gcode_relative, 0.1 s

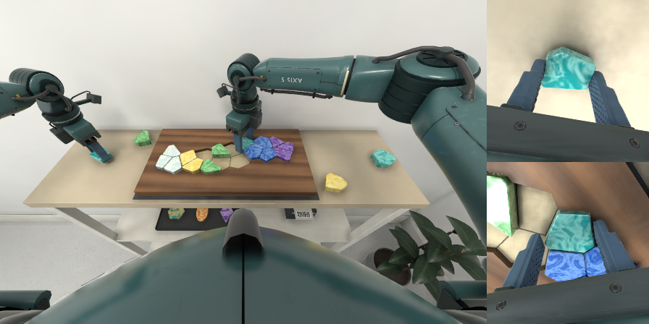R 508 -3 42, 1 0 -100, 86 -52 0, 55. L 475 436 29, 0 0 -100, -54 -84 0, 49. Base. Head 0 50. Camera 107 0 423, 64 0 -77, 0 -100 0

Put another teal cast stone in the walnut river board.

T1 G91 G1 X0.0 Y-2.9 Z5.6 A0.0 B0.0 C-0.5 S55.3
T2 G91 G1 X0.2 Y-3.0 Z9.1 A0.0 B0.0 C0.0 S40.6
